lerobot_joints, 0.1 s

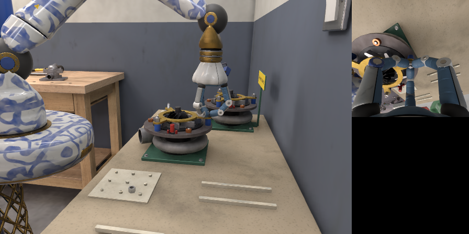R joints -44 40 -40 92 29 59 53, 540 142 111, -1 0 -100, 53 -85 -1, 8, tips 0 -12 132, 10 6 132, -10 6 132. Torso joints 521. Base. Camera 580 -574 317, -17 94 -28, 98 18 1
{"j1.pos": -43.6, "j2.pos": 39.9, "j3.pos": -39.7, "j4.pos": 91.7, "j5.pos": 28.8, "j6.pos": 59.4, "j7.pos": 53.3, "grip.pos": 5, "thumb_x.pos": 0.0, "thumb_y.pos": -11.5, "thumb_z.pos": 132.1, "index_x.pos": 10.2, "index_y.pos": 6.4, "index_z.pos": 131.8, "middle_x.pos": -10.4, "middle_y.pos": 5.8, "middle_z.pos": 131.9, "t1.pos": 521.1, "forward.pos": 0.0, "left.pos": 0.0, "turn_left.pos": 0.0}

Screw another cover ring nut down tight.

{"j1.pos": -47.7, "j2.pos": 42.3, "j3.pos": -46.3, "j4.pos": 92.0, "j5.pos": 34.4, "j6.pos": 61.0, "j7.pos": 77.4, "grip.pos": 0, "thumb_x.pos": 0.0, "thumb_y.pos": 3.1, "thumb_z.pos": 120.6, "index_x.pos": -7.8, "index_y.pos": -4.7, "index_z.pos": 115.7, "middle_x.pos": 7.8, "middle_y.pos": -5.2, "middle_z.pos": 115.0, "t1.pos": 521.9, "forward.pos": 0.1, "left.pos": -0.1, "turn_left.pos": 0.0}
